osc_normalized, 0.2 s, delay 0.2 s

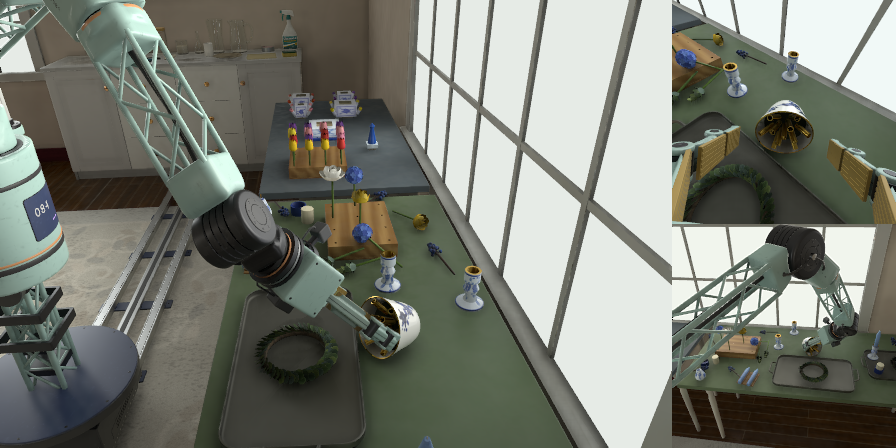R 923 -482 104, 56 34 -76, 52 -86 0, 147. Base. Camera 849 -1196 689, 4 88 -48, 100 -6 -3

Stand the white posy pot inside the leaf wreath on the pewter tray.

[0.054, 0.029, -0.064, -0.003, -0.013, 0.001, -0.67, 0.000, 0.000, 0.000]
